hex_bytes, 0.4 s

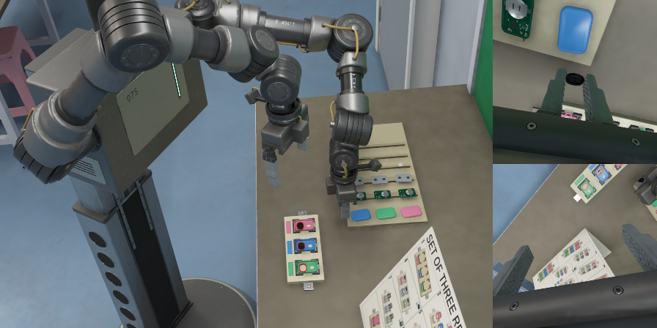R -15 928 995, 0 100 0, 52 0 85, 110. L 118 1297 1190, 0 100 0, 5 0 -100, 22. Camera 1349, -7 68 73, 99 11 0

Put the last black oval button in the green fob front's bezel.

80080080080080080000050DB6980680780E854D0D
